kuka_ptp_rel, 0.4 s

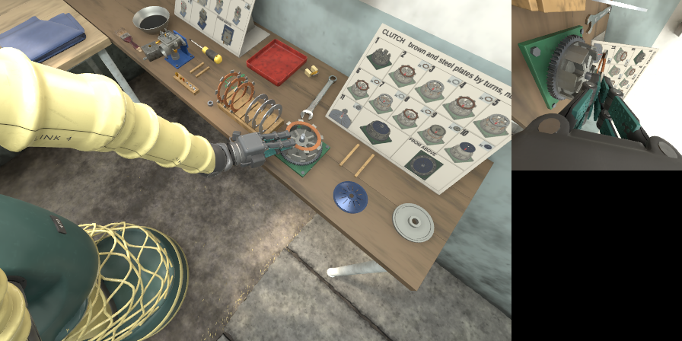R joints 146 -2 6 124 28 57 78, 812 -239 97, 92 -30 -24, 23 -8 97, 3. Torso joints 430. Base. Camera 507 -465 691, 27 33 -91, 74 -67 -2

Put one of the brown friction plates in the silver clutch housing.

PTP_REL {A1 -1.73, A2 0.10, A3 0.06, A4 -0.10, A5 -0.49, A6 1.54, A7 0.62}
GRIP(0.1)
